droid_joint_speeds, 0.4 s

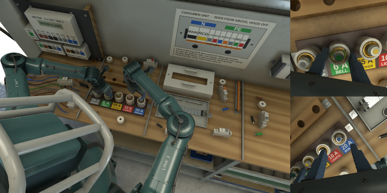R joints 92 -8 -96 66 -93 84 -102, 482 114 136, 13 -1 -99, -6 -100 0, 49. L joints 88 67 -107 119 70 -67 57, 416 289 54, 20 -1 -98, 1 -100 1, 43. Torso joints 383. Base. Camera 111 -217 943, 40 32 -86, 61 -79 -1

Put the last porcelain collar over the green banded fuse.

[0.00, 0.03, 0.01, 0.30, 0.03, 0.04, 0.29, 0.56, 0.00, -0.01, 0.00, 0.00, -0.02, -0.02, 0.02, 0.47, 0.000, 0.000, 0.000, 0.000]
